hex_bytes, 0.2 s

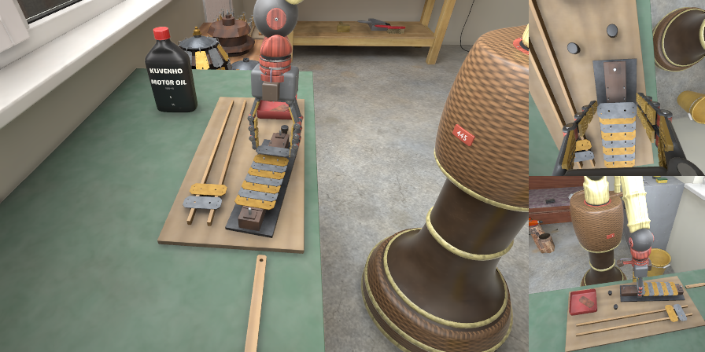R 14 434 623, -1 100 -6, 97 0 -24, 79. Camera 504, -1 65 76, 100 2 0

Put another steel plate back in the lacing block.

8098028358008008006DD
